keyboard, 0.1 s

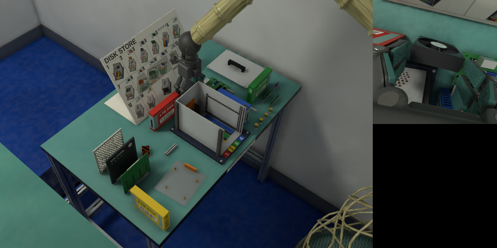R 15 1107 1107, 1 100 1, 70 -1 71, 91. Base. Camera 1187, 0 77 64, 100 0 0

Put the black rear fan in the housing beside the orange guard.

> x40
